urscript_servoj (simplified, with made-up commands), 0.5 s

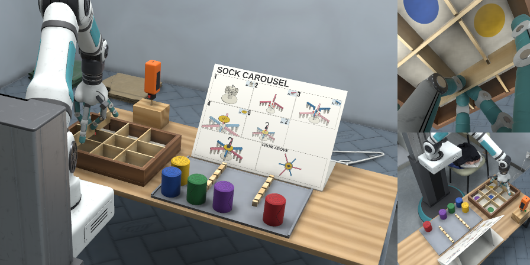R joints -20 38 92 6 48 -72, 614 218 413, 1 8 -100, 4 100 8, 2, tips 0 -9 147, 91 -30 145, 6 7 147, -7 7 147, -100 -32 140. Torso joints 600. Camera -841 -644 1257, 84 29 -46, 35 -93 6
servoj([-0.3427, 0.6599, 1.6021, 0.0973, 0.8422, -1.2516])
rq_move(251)
set_thumb([0.000, -0.009, 0.147])
set_index([0.091, -0.030, 0.145])
set_middle([0.006, 0.007, 0.147])
set_ring([-0.007, 0.007, 0.147])
set_little([-0.100, -0.032, 0.140])
set_torso([0.600])

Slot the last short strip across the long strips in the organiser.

servoj([-0.3439, 0.6777, 1.5991, 0.0981, 0.8280, -1.2520])
rq_move(240)
set_thumb([0.000, 0.013, 0.131])
set_index([0.091, -0.030, 0.144])
set_middle([-0.007, -0.011, 0.132])
set_ring([0.008, -0.011, 0.132])
set_little([-0.102, -0.033, 0.139])
